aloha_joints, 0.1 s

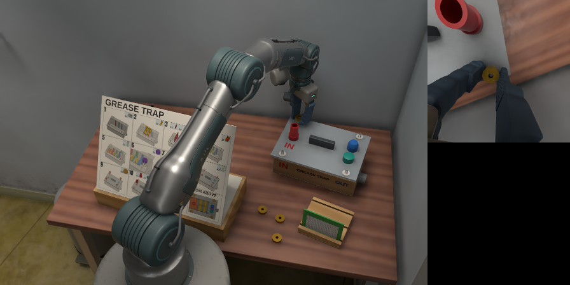R joints 48 53 66 0 61 19, 496 -523 138, 0 0 -100, 92 39 0, 27. Torso joints 248. Base. Camera -573 -78 1197, 69 -10 -72, -20 -98 -6
[0.844, 0.928, 1.149, 0.003, 1.059, 0.325, 0.30, 0.248, 0.000, 0.000, 0.000]

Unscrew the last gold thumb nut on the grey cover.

[0.841, 0.908, 1.187, 0.001, 1.036, -0.038, 0.26, 0.248, 0.000, 0.000, 0.000]
